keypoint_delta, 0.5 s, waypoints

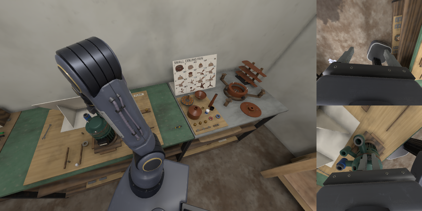R -311 561 369, 0 100 0, 88 0 -48, 13. L -545 468 -355, 1 100 1, -3 -1 100, 92. Base. Head -76 52. Camera 792, 0 78 62, 100 0 0

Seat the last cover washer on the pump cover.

R501508500504500496494500502 L500500500 B500500500
